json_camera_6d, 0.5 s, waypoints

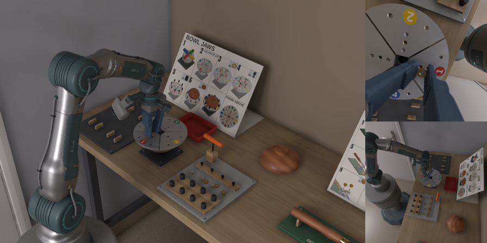R -120 42 1800, -5 84 54, -72 35 -61, 17. Base. Camera 1202, -1 -81 -59
{"arm": {"position": [-0.120, 0.042, 1.800], "rotation": [0.697, 0.416, -0.585, -0.716, 0.347, -0.606], "gripper": 0.017}, "base": [0.000, 0.000, 0.000]}

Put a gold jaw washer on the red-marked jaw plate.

{"arm": {"position": [-0.116, 0.052, 1.807], "rotation": [0.703, 0.411, -0.581, -0.710, 0.352, -0.610], "gripper": 0.032}, "base": [0.001, 0.000, 0.000]}
